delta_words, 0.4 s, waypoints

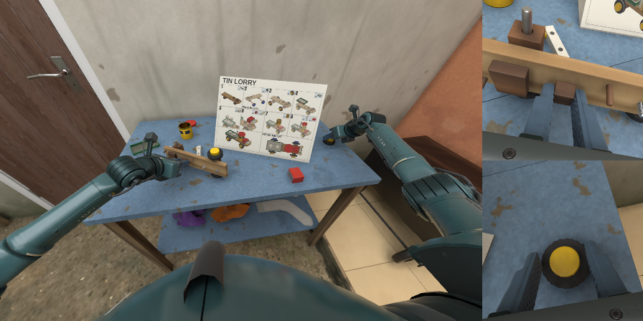R 421 438 623, -10 76 65, 99 -1 17, 46. L -212 405 421, 30 58 76, 93 0 -37, 19. Base. Head -9 43. Camera 468, 0 69 73, 100 0 0

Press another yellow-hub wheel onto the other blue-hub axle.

R right 1 tipaway 0 close 28 L right 0 tipaway 0 close 19
